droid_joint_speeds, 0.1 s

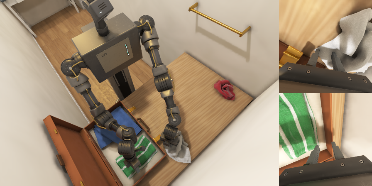R joints 39 5 -26 77 60 -93 41, 677 -263 920, 41 -15 -90, 90 22 38, 40. L joints 59 -14 -26 12 -38 -54 5, 658 -3 795, 12 -17 -98, 83 56 0, 40. Torso joints 810. Base. Camera 803 -148 1927, -47 16 -87, 53 83 -14

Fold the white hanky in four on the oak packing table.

[0.00, -0.02, 0.03, -0.03, -0.02, 0.03, -0.01, 0.63, -0.01, -0.06, 0.23, -0.14, 0.39, -0.04, -0.46, 0.63, -0.001, 0.000, 0.000, 0.00]
